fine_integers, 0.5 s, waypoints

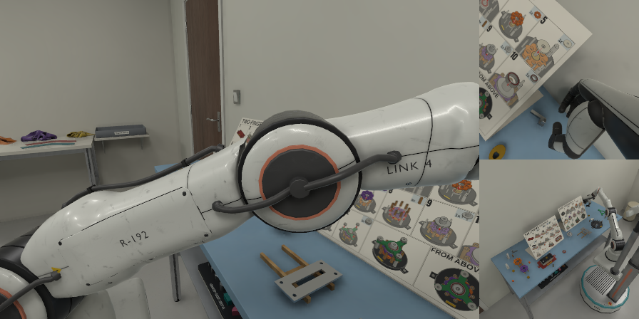R 779 -353 79, 0 0 -100, 94 33 1, 12, tips 24 43 154, 25 91 157, 9 62 105, -14 57 93, -30 56 84. Base. Camera 168 -372 387, 43 86 -26, 90 -45 -1
77919,-35336,7869,18208,25589,97,1234,2421,4269,15446,2495,9065,15660,889,6201,10521,-1367,5704,9330,-3024,5578,8436,0,0,0

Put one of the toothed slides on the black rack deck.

77479,-34353,4657,18331,25527,-37,1205,2415,4277,15445,2490,9050,15658,881,6215,10547,-1373,5714,9252,-2985,5616,8393,5,8,0
